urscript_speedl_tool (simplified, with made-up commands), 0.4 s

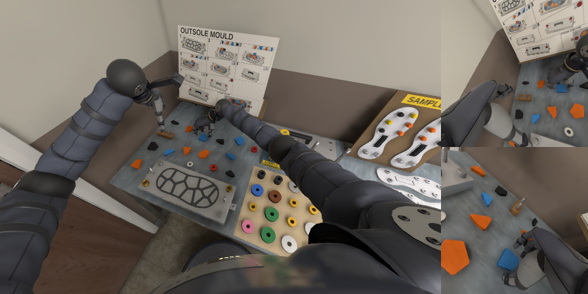R -93 603 550, -2 100 0, -95 -2 31, 35, tips 15 13 124, 16 81 125, 6 43 74, -10 40 66, -21 39 59. L -207 362 419, 0 100 0, 25 0 -97, 96, tips 15 12 123, 21 -106 124, 4 -106 125, -13 -107 122, -28 -104 102. Base. Head -14 52. Camera 630, 0 79 61, 100 0 0

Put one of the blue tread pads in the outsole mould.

right: speedl(in_tool([0.002, 0.000, 0.026, 0.00, 0.00, 0.00]), a=5)
right: rq_move(162)
right: set_thumb([0.000, 0.000, 0.000])
right: set_index([0.000, 0.000, 0.000])
right: set_middle([0.000, 0.000, 0.000])
right: set_ring([0.000, 0.000, 0.000])
right: set_little([0.000, 0.000, 0.000])
left: speedl(in_tool([0.000, 0.000, 0.000, 0.00, 0.00, 0.00]), a=5)
left: rq_move(0)
left: set_thumb([0.000, 0.000, 0.000])
left: set_index([0.000, 0.000, 0.000])
left: set_middle([0.000, 0.000, 0.000])
left: set_ring([0.000, 0.000, 0.000])
left: set_little([0.000, 0.000, 0.000])
set_base([0.000, 0.000, 0.000])
set_head([0.00, 0.00])
